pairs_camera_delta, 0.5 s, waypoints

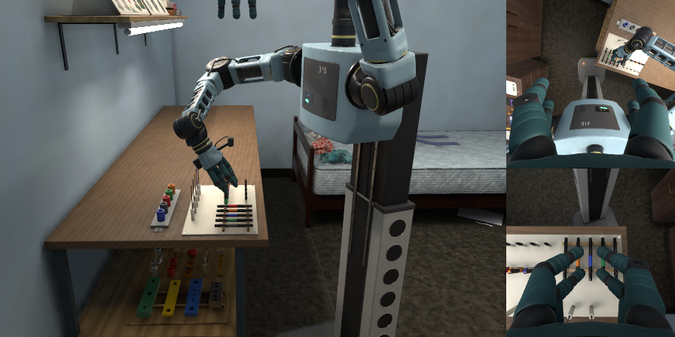R -74 48 1279, 53 79 31, 3 34 -94, 17, tips 19 -17 131, 19 16 131, -19 16 131, -19 -16 131. L -39 -356 942, 0 94 35, -32 -33 89, 112, tips 19 66 131, 19 -66 131, -19 -66 131, -19 66 131. Base. Camera 614, 0 -94 -35

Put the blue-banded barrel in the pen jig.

R: position x=+12 y=+69 z=+25 rotation rx=+0.5 ry=+0.5 rz=+0.1 grip=-2 thumb thumb_x=+0 thumb_y=+2 thumb_z=+0 index index_x=+0 index_y=-1 index_z=+0 middle middle_x=+0 middle_y=-1 middle_z=+0 ring ring_x=+0 ring_y=+1 ring_z=+0 | L: position x=+0 y=+0 z=+0 rotation rx=+0.0 ry=-0.1 rz=+0.1 | base forward=+0 left=+0 turn_left=+0.0
